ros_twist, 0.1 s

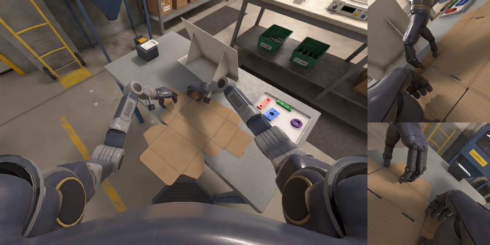R 629 -60 823, 13 16 -98, 59 78 21, 43, tips 11 20 124, 21 78 125, 4 78 125, -12 78 122, -27 80 109. L 581 80 822, 10 -18 -98, -49 85 -20, 52, tips 12 -11 125, 21 -77 125, 4 -78 125, -12 -79 122, -27 -80 109. Base. Head 0 60. Camera 98 0 1453, 50 0 -87, 0 -100 0

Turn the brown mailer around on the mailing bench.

right_twist: {linear: {x: -0.097, y: -0.001, z: -0.002}, angular: {x: 0.00, y: 0.00, z: 0.00}}
right_gripper: {position: 0.054}
right_thumb: {thumb_x: 0.000, thumb_y: 0.000, thumb_z: 0.000}
right_index: {index_x: 0.000, index_y: 0.000, index_z: 0.000}
right_middle: {middle_x: 0.000, middle_y: 0.000, middle_z: 0.000}
right_ring: {ring_x: 0.000, ring_y: 0.000, ring_z: 0.000}
right_little: {little_x: 0.000, little_y: 0.000, little_z: 0.000}
left_twist: {linear: {x: 0.081, y: 0.002, z: 0.001}, angular: {x: 0.00, y: 0.00, z: 0.00}}
left_gripper: {position: 0.053}
left_thumb: {thumb_x: 0.013, thumb_y: -0.013, thumb_z: 0.001}
left_index: {index_x: 0.000, index_y: 0.000, index_z: 0.000}
left_middle: {middle_x: 0.000, middle_y: 0.000, middle_z: 0.000}
left_ring: {ring_x: 0.000, ring_y: 0.000, ring_z: 0.000}
left_little: {little_x: 0.000, little_y: 0.000, little_z: 0.000}
cmd_vel: {linear: {x: 0.000, y: 0.000}, angular: {z: 0.00}}
head: {pan: 0.00, tilt: 0.00}
